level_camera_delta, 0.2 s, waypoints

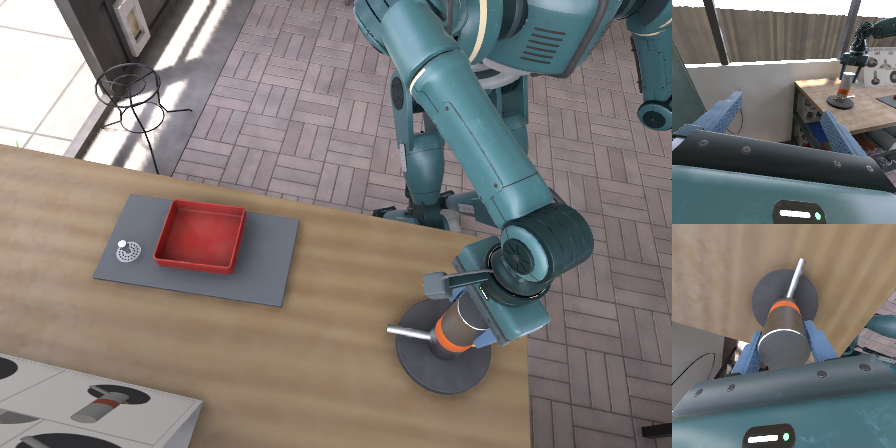R 214 555 186, -1 100 -1, -38 1 93, 56. L 729 439 471, -43 7 -90, -88 22 43, 110. Base. Camera 1504, 5 86 50, 100 -6 0

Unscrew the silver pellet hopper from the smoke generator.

R500500500500500500461 L500500500 B500500500
